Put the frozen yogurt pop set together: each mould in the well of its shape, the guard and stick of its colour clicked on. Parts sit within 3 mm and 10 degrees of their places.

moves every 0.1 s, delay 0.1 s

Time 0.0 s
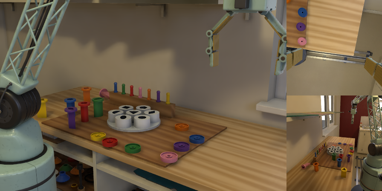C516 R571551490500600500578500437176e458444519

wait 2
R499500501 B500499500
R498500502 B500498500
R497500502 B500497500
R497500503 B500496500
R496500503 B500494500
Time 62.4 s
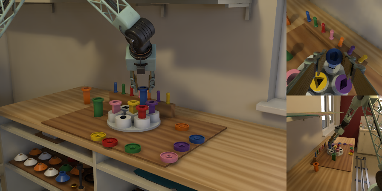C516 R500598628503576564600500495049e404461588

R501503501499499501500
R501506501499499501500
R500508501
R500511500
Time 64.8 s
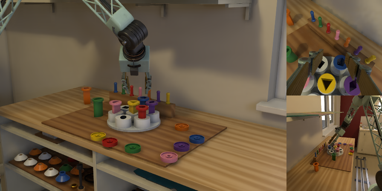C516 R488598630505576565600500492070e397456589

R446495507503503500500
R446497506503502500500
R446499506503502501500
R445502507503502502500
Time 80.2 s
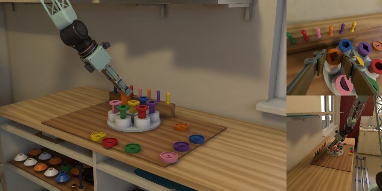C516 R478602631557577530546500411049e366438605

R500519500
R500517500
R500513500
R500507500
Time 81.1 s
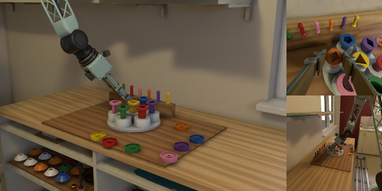C516 R478609630557576530546500411049e373441605

hold
hold
hold
R500499500
R500493500
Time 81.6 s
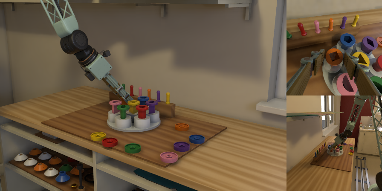C516 R479609630557576530546500411062e373441605

R500485500500499501510
R498476497
R497471492499498501500
R494475485499496501500
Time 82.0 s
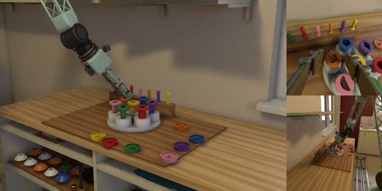C516 R478601629556577530547500412072e364438604

R492483478499493502500
R489493471499491503500
R487498467498489503500
R485503461497486504500
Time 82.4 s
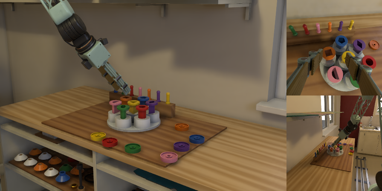C516 R474596618550579535558500418072e359436598

R483507454496484505500
R480512450496483506500
R480514449495482506500
R480516449494481506500
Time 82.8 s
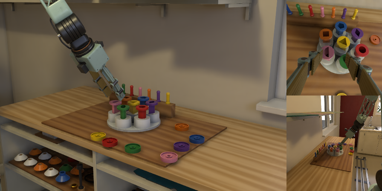C516 R466599599536584541575499434072e363438587

R480518450494481505500
R481521452494481505500
R481525454493482505500
R484530461494485504500
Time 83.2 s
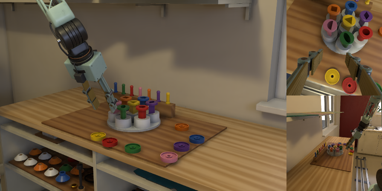C516 R459607579521588542590499457072e370443575

R487534469495488503500
R492531481496493502500
R496523492
R499512499
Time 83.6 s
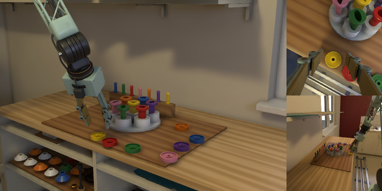C516 R455619570514590541594500467072e379449567

R500505501
R500501501
hold
R500501500
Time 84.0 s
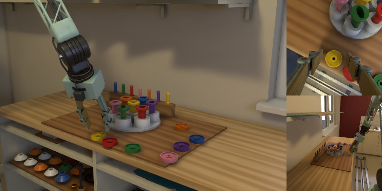C516 R455620570514590540594500467072e379449568

R500506500
R500512499499500500500
R501516499
R500514500
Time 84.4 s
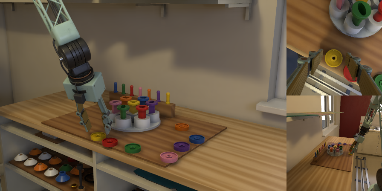C516 R455624570514591540594500467072e382451567

R500511500
R499508500
R500504500
hold
